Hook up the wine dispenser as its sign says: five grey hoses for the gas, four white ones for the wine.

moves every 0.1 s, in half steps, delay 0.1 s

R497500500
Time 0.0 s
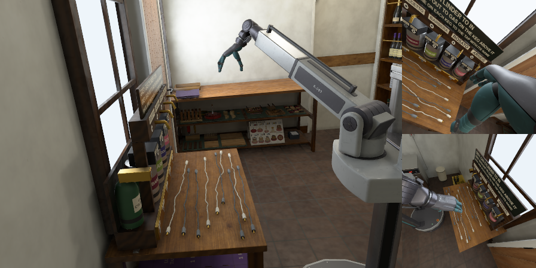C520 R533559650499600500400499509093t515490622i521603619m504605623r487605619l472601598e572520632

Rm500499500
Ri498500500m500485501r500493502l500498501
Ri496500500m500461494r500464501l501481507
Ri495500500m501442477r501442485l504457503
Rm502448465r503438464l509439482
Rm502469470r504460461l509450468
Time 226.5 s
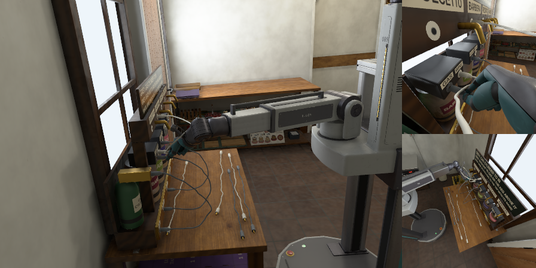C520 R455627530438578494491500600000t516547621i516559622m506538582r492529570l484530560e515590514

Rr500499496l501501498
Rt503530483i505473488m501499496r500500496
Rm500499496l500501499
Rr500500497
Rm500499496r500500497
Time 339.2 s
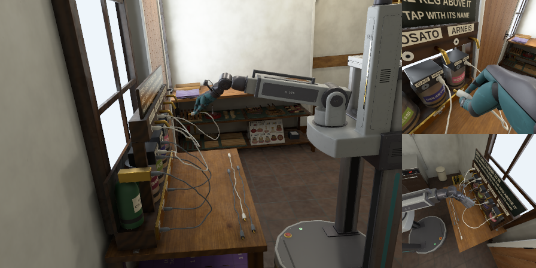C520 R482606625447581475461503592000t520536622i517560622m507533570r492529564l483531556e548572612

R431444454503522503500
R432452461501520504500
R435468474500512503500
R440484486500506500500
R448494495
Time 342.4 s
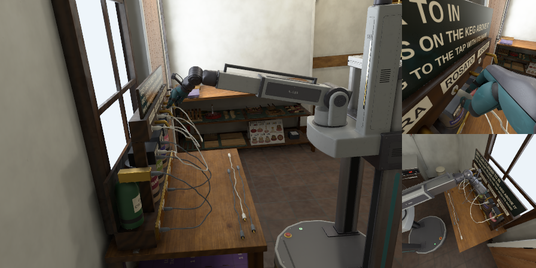C520 R450593614442581487479500598000t519536622i516561622m507533570r492529564l483531556e512560595

R496498498i505471488
R496498498t503530484i505470487m500500499
hold
hold
R493502498
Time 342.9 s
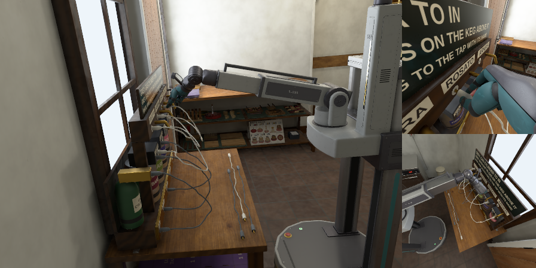C520 R450593614442581487479500598000t520537621i516560622m507533570r492529564l483531556e512559594

R489502499
R485502498
R483502496
R483502496
hold
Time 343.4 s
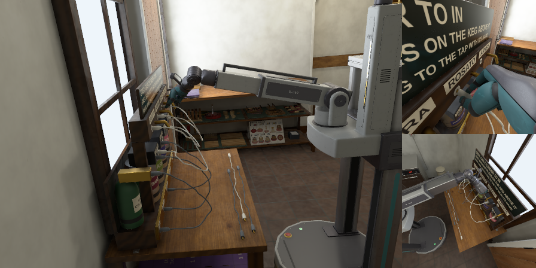C520 R449593613442581487479500598000t520537621i516561622m507533570r492529564l483531556e511560594

hold
hold
hold
R493502498t501517493i503483495r500500499
R494502500t500502500i500498500r500500499
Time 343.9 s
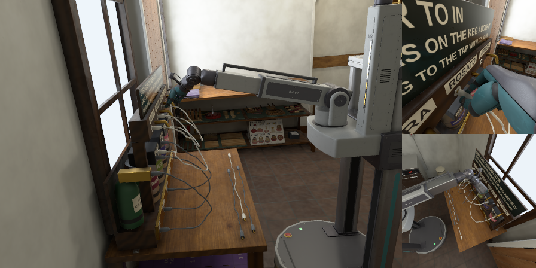C520 R449593613442581488479500598000t520537621i516561622m507533570r492529564l483531556e510559594

R497500500500500500500t500499500i500501500r499500500l500500499
R500498500r499500500l500500499
R501500502t500500499i500501500r500500499l500500501
R503500500t500499499r501500500l500500501
R510504499498506501500t500496499i499504500
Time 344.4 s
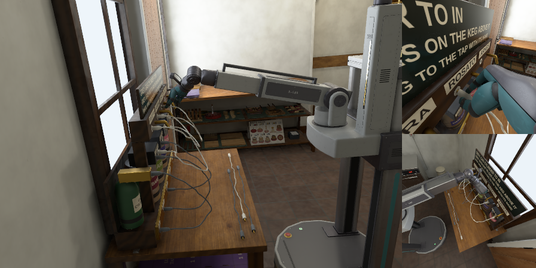C520 R449593613442581488479500598000t520535622i516563622m507533570r492529564l482531556e511559594

R518506500500512503500t497491500i499508500m500500506r500499505l500500506
R521506500501514504500m500501505r499501510l500500509
R520506499500512506500t496495501i500503500m499502509l500500506
R511506501500508503500m499501505l500501507
Rm499500508r499502505l500501506
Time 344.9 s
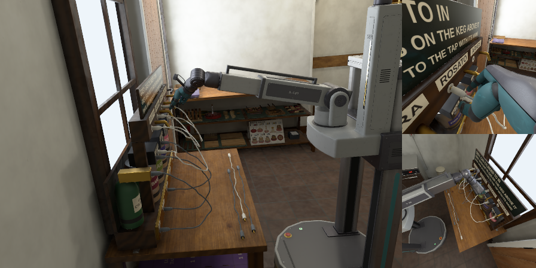C520 R454594613439579493489500599011t517526622i515570623m507534577r492530573l482531564e515561591

R498500501t499500500m500501506l500501506
Rm500502507l500501502
Rm500501503r500500501l500501502
Rm500501503
R500500500t500502500m500501501
Rt500505500i500497500
hold
